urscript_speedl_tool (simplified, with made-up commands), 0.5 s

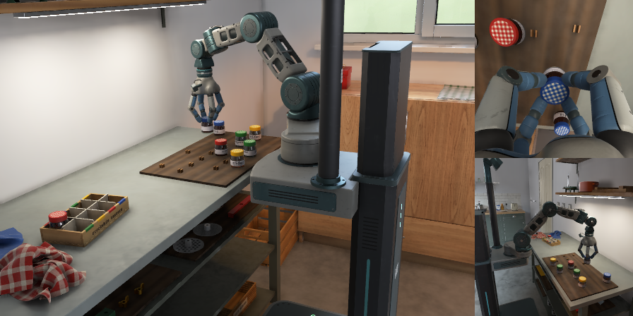R -132 461 1868, 0 100 1, -42 -1 91, 38, tips 0 -28 157, 30 0 157, 0 29 157, -27 0 156. Base. Camera 592, -1 32 95, 100 3 0

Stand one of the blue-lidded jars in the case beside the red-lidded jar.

speedl(in_tool([0.185, -0.145, -0.023, 0.01, 0.01, -0.02]), a=5)
rq_move(218)
set_thumb([0.000, 0.000, 0.000])
set_index([0.000, 0.000, 0.000])
set_middle([0.000, 0.000, 0.000])
set_ring([0.000, 0.000, 0.000])
set_base([0.000, 0.000, 0.000])
